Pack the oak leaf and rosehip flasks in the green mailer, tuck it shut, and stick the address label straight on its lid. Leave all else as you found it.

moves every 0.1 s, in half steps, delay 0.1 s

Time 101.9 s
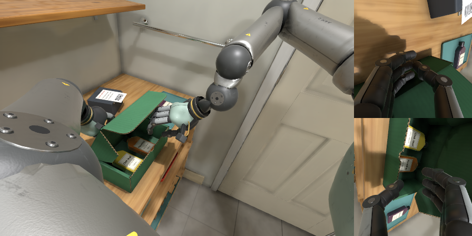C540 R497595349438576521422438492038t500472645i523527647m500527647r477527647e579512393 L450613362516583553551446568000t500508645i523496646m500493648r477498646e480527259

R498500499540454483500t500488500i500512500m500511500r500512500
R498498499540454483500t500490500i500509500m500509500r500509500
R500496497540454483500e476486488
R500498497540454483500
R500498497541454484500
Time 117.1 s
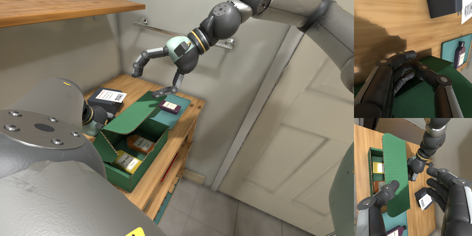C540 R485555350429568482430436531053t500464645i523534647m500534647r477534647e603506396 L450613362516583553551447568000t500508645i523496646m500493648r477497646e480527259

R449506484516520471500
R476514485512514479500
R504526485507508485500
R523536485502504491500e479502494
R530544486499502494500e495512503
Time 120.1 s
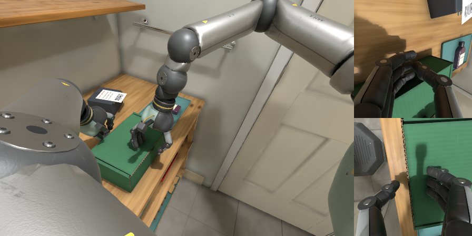C540 R490605340479597487410486541052t500465645i523534647m500534647r477534646e564511387 L450613362516583553551446568000t500508645i523496646m500493648r477498646e480527259

R499426504500500503500t500507500i500493500m500493500r500493501e514462499 L486426486t500504499i500495500m500497499r500494500
R494428521502496510500t500510500i500490500m500490500r500492501e531468507 L487420466498498499500t500508500i500490501m500492499r500489501
R491454542505492517500t500507500i500495500m500493500r500491500 L496438445495496496500t500509501i500490501m500491500r500489501
R487476564507488523500t500506500i500495500m500495500r500495500 L498452423492494494500t500507501m500493500
R484492577507486529500t500501500i500499500m500499500r500499500 L502464409491494492500t500504500r500496500
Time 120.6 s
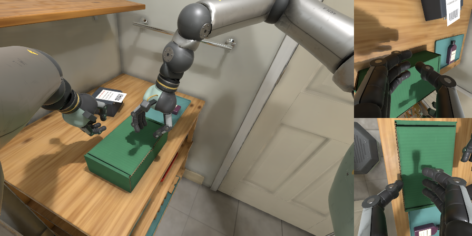C540 R488591347470595488410477537034t500473645i523525647m500525647r477524647e571505389 L447597353516584552548447570011t500515645i523487647m500486647r477488647e475514251

R484498583509488530500t500508498i500495499m500496499r500497499 L504470400489492491500m500499500
R485498581509488530500t500502500i500498500m500498500r500498500 L504470397489492491500t500501500
R485498581509486530500t500503500e567528519 L505470396489492491500t500499500m500501500
R485496581509486530500t500509497i500495499m500495499r500495499e565526515 L506472404489492491500
R484498583509486533500t500501500i500499500m500499500r500499500e556532510 L504484439
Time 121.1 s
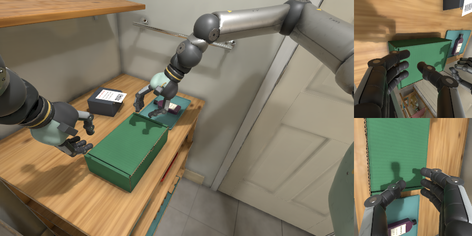C540 R483590370447584489417450523027t500478645i523522647m500522647r477521647e591512396 L448589326518587546539451578014t500517645i523485647m500485647r477485647e468501228

R483502581509488533500t500498500 L501496477
R481510577507490532500t500496502
R478518575507490532500t500497501 L500500500498500499500t500501500
R473526568507492532500r500501500
R469534563506494533500
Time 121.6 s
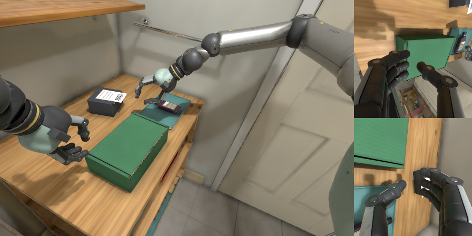C540 R477593392425565488434426510025t500478645i523521646m500521646r477520646e603521398 L448588322520588544537452580013t500516645i523485647m500485647r477485647e468498223

R463546555505498535500
R457556553505500535500
R457560550504500537500e439566492
R459558544505500535500
R474534523502500523500
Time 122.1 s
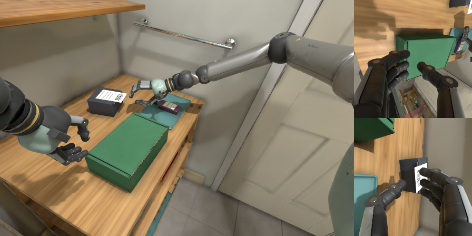C540 R466607409409539489460408504026t500477645i523521646m500521646r477521646e596535397 L448588321520588544537452580014t500517645i523485647m500485647r477485647e468498223

hold
R499496494
hold
hold
hold
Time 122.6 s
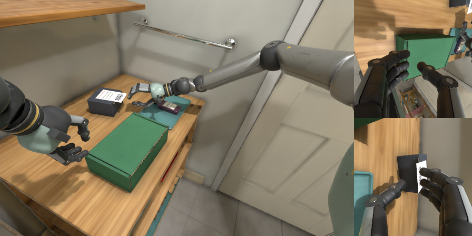C540 R463609411406533489466406504026t500477645i523521646m500521646r477521646e591541396 L448588321520588544537452580014t500517645i523485647m500485647r477485647e468498222

L498500499
L498500499
hold
R500496497
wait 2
R486498499
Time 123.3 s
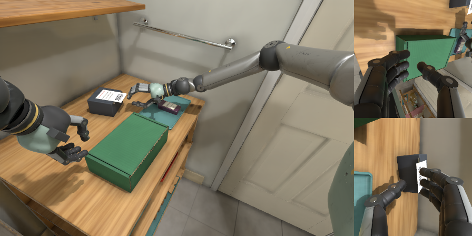C540 R463609411406533489466406504026t500477645i523521646m500521646r477521646e591541396 L448588322520588544537452580014t500517645i523485647m500485647r477485647e468498223

R472500503
R465502502
R467502502
R470500502500498500500
R476500501
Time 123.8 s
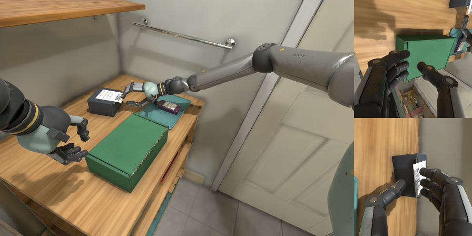C540 R456610412406533489466406504026t500477645i523521646m500521646r477521646e584544394 L448588322520588544537452580014t500517645i523485647m500485647r477485647e468498223

R487500500 L503498497
R497498497
hold
Rt500502500i500499500m500499500r500499500
Rt500505500i500495500m500495500r500495500
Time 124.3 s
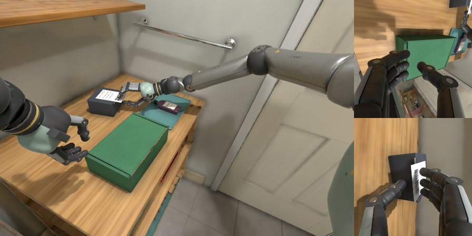C540 R452611412406533488466406504026t500477645i523521646m500521646r477521646e580545393 L448588322520588544537452580014t500517645i523485647m500485647r477485647e468498223

hold
Rt500505500i500495500m500495500r500495500
Rt500505500i500495500m500495500r500495500
Rt500505500i500495500m500495500r500495500
Rt500505500i500495500m500495500r500495500
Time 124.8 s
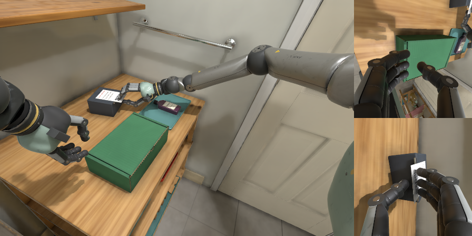C540 R452611412406533488466406504013t500484645i523514647m500514647r477514646e580545393 L448588322520588544537452580014t500517645i523485647m500485647r477485647e468498223

Rt500505500i500495500m500495500r500495500
Rt500505500i500495500m500495500r500501500
Rt500505500i500495500m500495500r500501500
Rt500505500i500495500m500499500
Rt500501500i500499500m500498500r500499500
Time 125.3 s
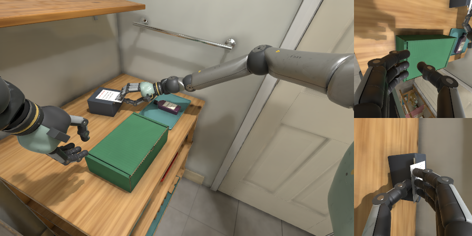C540 R452610412406533488466406504001t500491645i523508647m500509647r477513647e580545393 L448588322520588544537452580014t500517645i523485647m500485647r477485647e468498223

Rt500502499i500499499m500497499r500497499
Rt500504498i500498498m500496498r500496499
hold
Rt500504498i500496499m500495498r500496499
hold
R503496497
R501480498
R501462498
R507448498t500504498r500498499e511468509
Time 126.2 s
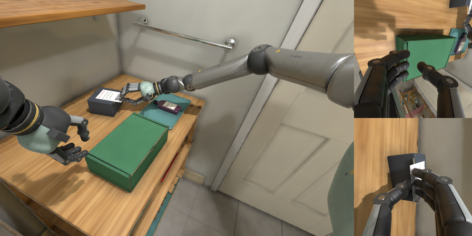C540 R452609412406533488466406504000t500492644i523506647m500508647r477510646e581544393 L448588322520588544537452580014t500517645i523485647m500485647r477485647e468498223

R515446497m500497499
R525444495r500499500
R533446491500502500500
R532446477501506498500
R527448457500512497500
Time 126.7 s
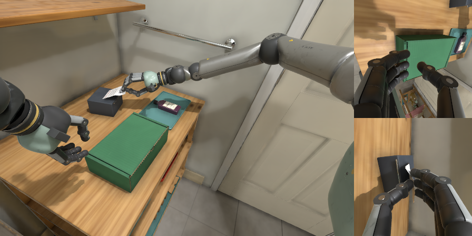C540 R457596412406533489466406504000t500493644i523504646m500508647r477508646e590535396 L448588322520588544537452580014t500517645i523485647m500485647r477485647e468498223

R518452427498520493500e535470505
R512456406499528492500t500503499e520468504
R509460397499530492500
R512468394498526490500
R515472396498520493500m500496499
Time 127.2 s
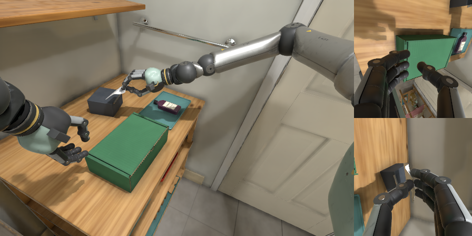C540 R462584392408539508462408513000t500493644i523504646m500508647r477508646e599527398 L448588321520588544536452580014t500517645i523485647m500485647r477485647e468499223

R521484396498514493500
R524492395496506492500e463488498
R524496395496502492500e457486493
R526500392496500492500e449488492
R525502399498500493500e445492489
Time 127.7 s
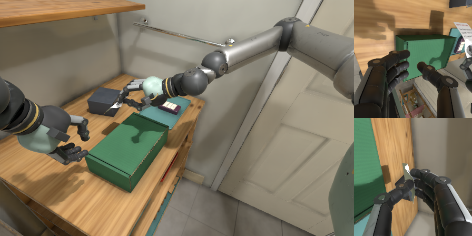C540 R468581364413546517458412520000t500493644i523504646m500508647r477508646e592524397 L448588322520588544537452580014t500517645i523485647m500485647r477485647e468498223

R515500440e459492493
R505498478e481498498
R501498496
hold
hold
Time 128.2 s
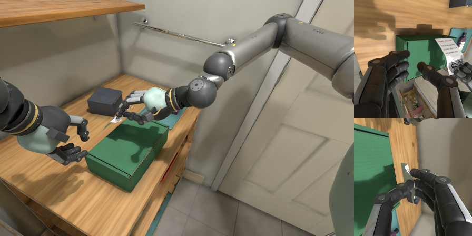C540 R471581350414548516455413521000t500493644i523504646m500508647r477508646e584523396 L448588322520588544537452580014t500517645i523485647m500485647r477485647e468498223

hold
hold
R504500498
hold
hold
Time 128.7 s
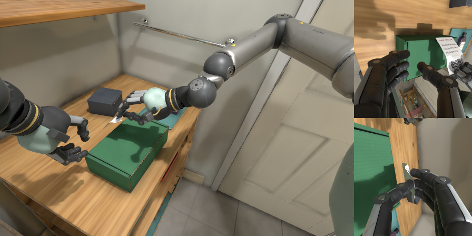C540 R471581351414548516455413521000t500493644i523504646m500508647r477508646e584523396 L448588322520588544537452580014t500517645i523485647m500485647r477485647e468498223

hold
R508518494497500495500
R515540491496500489500
R522542489496500486500
R527534489493500484500
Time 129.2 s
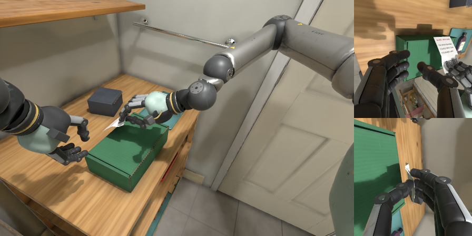C540 R473586350416552515451415522000t500493644i523504646m500508647r477508646e584524396 L448588322520588544537452580014t500517645i523485647m500485647r477485647e468498223

R529530487493500484500e488494498
R527528486493500484500m500495498e485490496
R524528486493500484500
R523528488493500484500
R523530488493500484500
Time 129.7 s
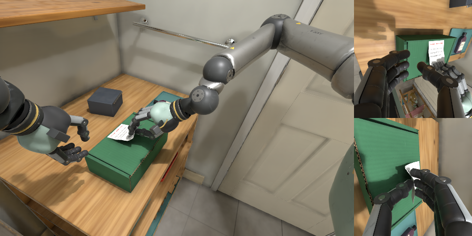C540 R480595347425565511440425528000t500493644i523504646m500507647r477508646e582523395 L448588322520588544537452580014t500517645i523485647m500485647r477485647e468498223

R522526489494500485500
R513514493
hold
hold
hold
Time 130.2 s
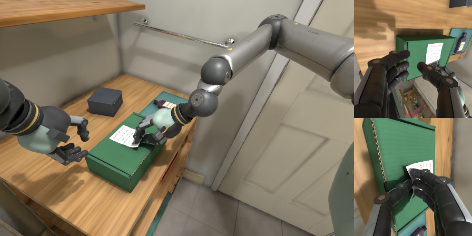C540 R484601345431572508433433531000t500493644i523504646m500508647r477508646e580524395 L448588322520588544537452580014t500517645i523485647m500485647r477485647e468498223

L525506536
L547514575
L559518592500500500500
L556516592
L556518590
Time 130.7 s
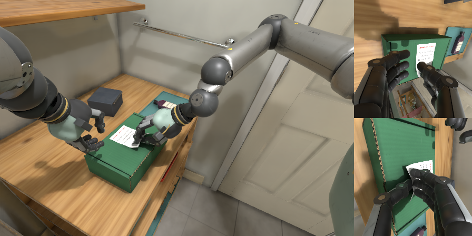C540 R484601345431572508433433531000t500493644i523504646m500508647r477508646e580524395 L456591335520588544536452580014t500517645i523485647m500485647r477485647e470501234

L554520583
L539534560
L522546536
L510544516
L503532503
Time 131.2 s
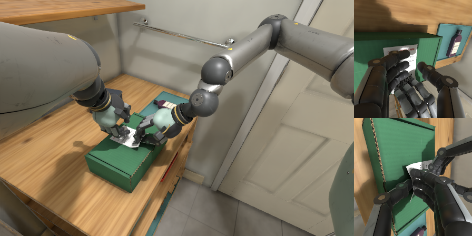C540 R484601345431572508433433531000t500493644i523504646m500508647r477508646e580524395 L467600354520588543536452580014t500517645i523485647m500485647r477485647e476510252

R501498496 L501516496
hold
Li500499500r500498501
hold
L501502498r500497501
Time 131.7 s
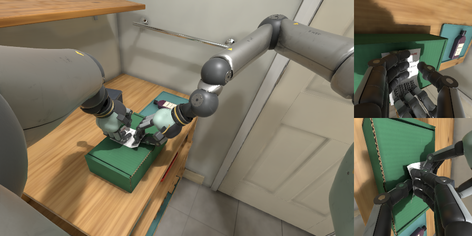C540 R484601345431572508433433531000t500493644i523504646m500508647r477508646e580524395 L467604355520588544536452580014t500517645i523486647m500485647r477487646e477513253

L501504498m500499500
L503508497i500498500
hold
Li500497501r500495502
hold
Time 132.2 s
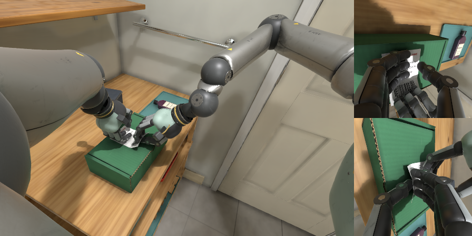C540 R484601345431572508433433531000t500493644i523505646m500508647r477508646e580524395 L467604355519588544536452580013t500517645i523487646m500486646r477487645e477513253

Lm500497501r500494503
Rt500503499m500497499 Li500496502
Rt500501500m500499500 Lr500493503
Rt500499500i500501500m500501500 Li500496502
Rr500501500 Lm500497501
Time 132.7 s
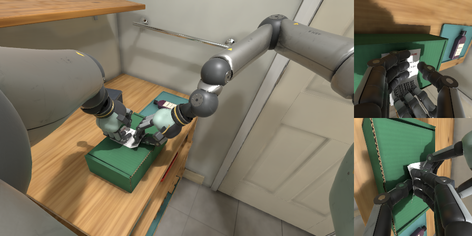C540 R484601345431572508433433531000t500492645i523505646m500508647r477508646e580524395 L467604355519588544536452580014t500517645i523486646m500486646r477487646e477513253

Rt500499500i500502500m500501500r500502500 Li500496502r500493502
Rt500499499m500502500
Rt500497499i500504500m500504500r500504500 Li500495502r500492502
Rt500492499i500508500m500507499r500507500 L501508496
Rt500488499i500511500m500509499r500510500
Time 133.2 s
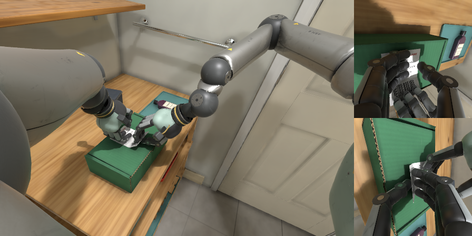C540 R484601345431572508433433531003t500489645i523507646m500510647r477510646e580524395 L467604355519588544536452580014t500517645i523486646m500485646r477486646e477513253

Rt500488499i500510501m500507500r500508501
Rt500491499r500504501
Rt500494499
R507498495 Li500494502r500492502
R516496490t500498500
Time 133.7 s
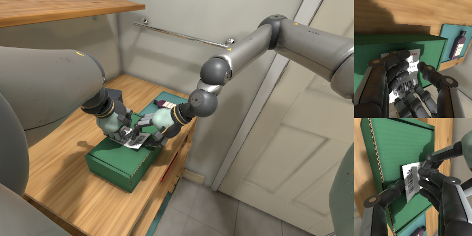C540 R483601345431572508433432531025t500476644i523518647m500518647r477519647e580524395 L467604355519588544536452580014t500517645i523486646m500485646r477486646e477513253

R527494486t500499500
R531494484498500499500t500501500 Lm500497502r500492503
R530494486t500502500
Rt500504500 Li500494502
R503498497 Li500494502m500497501
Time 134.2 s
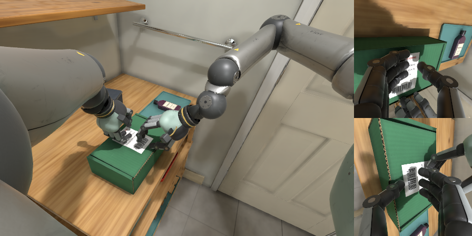C540 R489600343431572508433433531025t500475644i523519647m500518647r477519647e582524395 L468604355519588544536452580014t500517645i523485647m500485647r477485647e477513253

hold
hold
R518486528e544492510 L506508508r500493502
R537474559t500498501i500503500m500503500r500502500e590488519 L513508519
R546470574t500495501i500506500m500507500r500506500 L521510525
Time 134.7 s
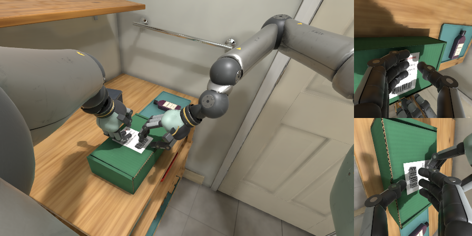C540 R491599345432573508433433531022t500479644i523519647m500518647r477519647e586523396 L468604355519588544536452580014t500517645i523485647m500485647r477484647e477513254

R542472575t500491500i500509500m500509500r500509500 L520510519
R535474577500500497500t500489500i500511500m500511500r500511500 L509510495
R529476578t500491500i500509500m500509500r500509500 L497510466i500497501m500499500r500496501
R526476578500500497500t500494500 L488510449
R525476577500500497500 L486506445
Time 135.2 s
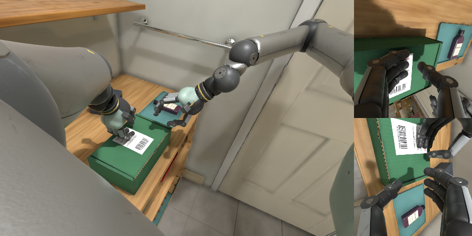C540 R502592366432573508432434531044t500469645i523530647m500530647r477530647e614523397 L469604357519588544537452580014t500517645i523485647m500485647r477484647e477513255

R527478581498500496500 L492496452r500494502
R525480574 L504486467
R517488545 L527480483m500499500
R507494513 L550480492i500501500m500501500r500502500
L562490497i500503499r500505499
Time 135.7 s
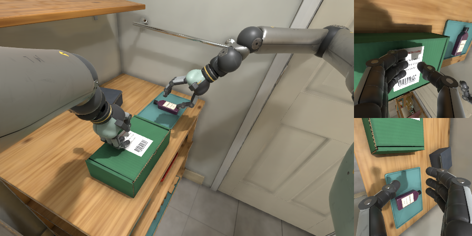C540 R508587386434575507430436532049t500466645i523533647m500533647r477533647e629525394 L470602348519588544536452580016t500517645i523481648m500483647r477480648e473509245

L559502497i500504499
L542518499r500503499
L520526501
L512520510r500501499
L512506520
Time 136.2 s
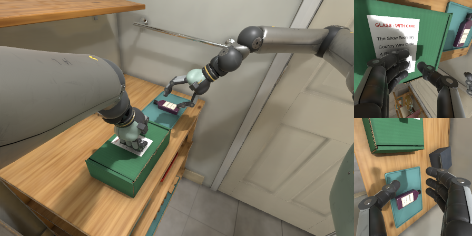C540 R508587386434575507431435532049t500466645i523533647m500533647r477533647e629525394 L482605348519588544536452580015t500517645i523485647m500485647r477484647e473509246

L515504525m500499500
L514504521
L502504494i500497501
L486504463m500498501
L476502447i500496501
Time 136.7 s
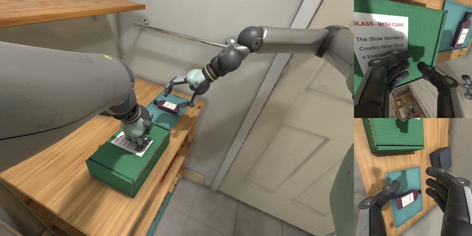C540 R508587386434575507431436532049t500466645i523533647m500533647r477533647e629525394 L484605352519588544537452580013t500517645i523488646m500487646r477486646e475510250

L474498443i500495501m500497501r500498501
L478484454i500494501m500496501
L479466462t500502500i500493501m500494501r500497500e494470469
L469456459t500505500i500494500m500494500r500495500
L455458445t500508500i500493500m500492500r500492500
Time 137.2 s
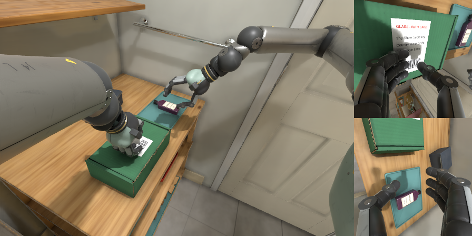C540 R508587385434575507430436532049t500466645i523533647m500533647r477533647e629525394 L478602340519588544536452580016t500517645i523483647m500483647r477484647e470506238

L442462432t500509500i500493500m500492500r500491500
L439464427
R500498497 L436466427m500497500
L439468427
L440466428
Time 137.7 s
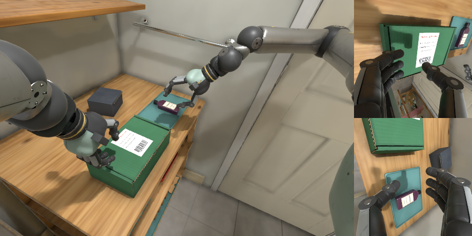C540 R508587385434575507430435532049t500466645i523533647m500533647r477533647e629525394 L463592323519588544536452580035t500527645i523474647m500474647r477475647e467499221

L445468434
L464480458
L490494484
hold
hold
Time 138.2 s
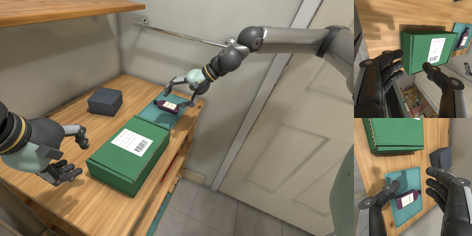C540 R508587385434575507430436532049t500466645i523533647m500533647r477533647e629525394 L451586310520587544536452580036t500527645i523474647m500474647r477474647e467496211

L501498498
hold
hold
R501496496 L503496497
hold
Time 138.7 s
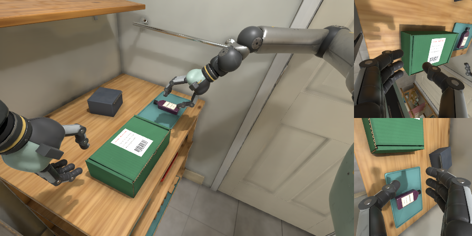C540 R508587386434575507430436532049t500466645i523533647m500533647r477533647e629525394 L451586310520588544536452580036t500527645i523474647m500474647r477474647e467495211

hold
hold
hold
hold
hold
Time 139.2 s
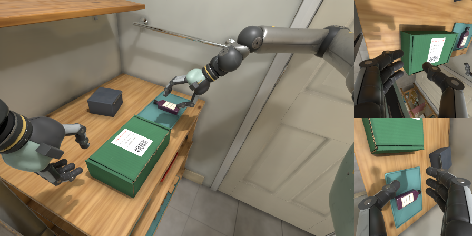C540 R508587385434575507430436532049t500466645i523533647m500533647r477533647e629525394 L451585310520588544536452580036t500527645i523474647m500474647r477474647e467495211

hold
hold
hold
hold
hold
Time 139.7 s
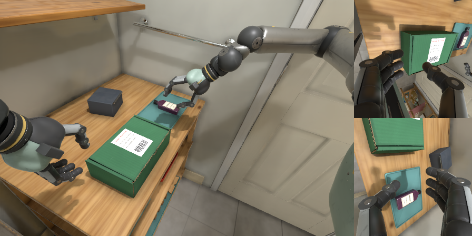C540 R508587385434575507430436532049t500466645i523533647m500533647r477533647e629525394 L451585310520588544536452580036t500527645i523474647m500474647r477474647e467495211

done
